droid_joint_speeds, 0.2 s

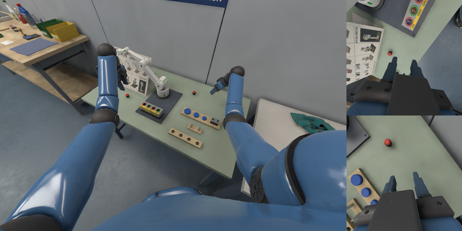R joints 26 49 59 19 -91 -45, 716 -441 902, 38 18 -91, 39 -92 -2, 47. L joints -4 62 57 0 -109 -112, 750 172 1019, 17 -1 -99, -89 43 -16, 38. Torso joints 589. Base. Camera 102 -14 1507, 59 -11 -80, -19 -98 0

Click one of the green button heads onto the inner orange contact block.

[0.00, 0.01, -0.02, 0.00, 0.01, 0.00, 0.50, 0.00, 0.01, -0.03, 0.00, 0.01, 0.00, 0.60, 0.000, 0.033, 0.005, 0.04]
